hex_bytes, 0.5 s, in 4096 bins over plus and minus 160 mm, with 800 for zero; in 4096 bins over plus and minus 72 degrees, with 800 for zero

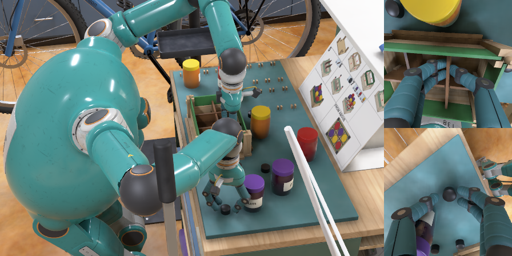R 50 1016 978, 0 100 0, -92 0 38, 32, tips 0 -25 145, 12 24 146, -12 24 147. L 74 985 1264, -2 99 10, 13 10 -99, 0, tips 0 9 144, 12 -7 146, -12 -7 146. Base. Camera 1935, -2 62 79, 100 4 0

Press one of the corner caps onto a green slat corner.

801805839800800800E3680083C8008007B38008007A380180080381D800800800FF480082682B8007DD8168007E1818800800800
